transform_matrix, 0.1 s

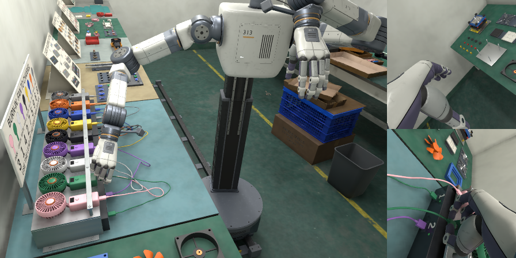R 531 -565 94, 16 -34 -93, 97 20 9, 2, tips 18 33 107, 21 55 109, 7 46 62, -10 43 56, -22 42 51. L 607 -16 498, 0 0 -100, -100 0 0, 96, tips 15 12 123, 21 -106 124, 4 -106 125, -13 -107 122, -28 -104 102. Base. Camera 1285 -321 791, -84 6 -54, 4 100 5
right matrix: -0.158 0.974 0.160 0.531 0.916 0.205 -0.344 -0.565 -0.368 0.093 -0.925 0.094; gripper: 0.002; thumb: 0.018 0.033 0.107; index: 0.021 0.055 0.109; middle: 0.007 0.046 0.062; ring: -0.010 0.043 0.056; little: -0.022 0.042 0.051
left matrix: 0.001 -1.000 -0.001 0.607 -1.000 -0.001 0.000 -0.016 0.000 0.001 -1.000 0.498; gripper: 0.096; thumb: 0.015 0.012 0.123; index: 0.021 -0.106 0.124; middle: 0.004 -0.106 0.125; ring: -0.013 -0.107 0.122; little: -0.028 -0.104 0.102
base: 0.000 0.000 0.000

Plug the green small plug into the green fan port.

right matrix: -0.110 0.981 0.162 0.531 0.924 0.161 -0.348 -0.565 -0.367 0.111 -0.923 0.094; gripper: 0.000; thumb: 0.018 0.037 0.105; index: 0.021 0.047 0.104; ring: -0.011 0.043 0.055; little: -0.022 0.041 0.051
left matrix: 0.001 -1.000 -0.001 0.607 -1.000 -0.001 0.000 -0.015 0.000 0.001 -1.000 0.497
